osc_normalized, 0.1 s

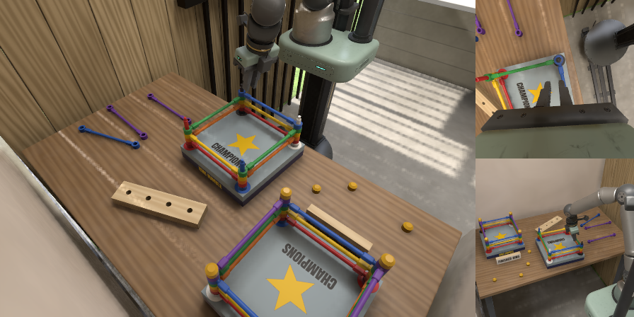R 497 80 187, 1 -21 -98, -98 20 -5, 16. Base. Camera 1035 531 654, -49 -46 -74, -67 74 -2

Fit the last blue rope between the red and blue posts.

[0.096, -0.092, -0.033, -0.005, -0.072, -0.199, 0.72, 0.000, 0.000, 0.000]
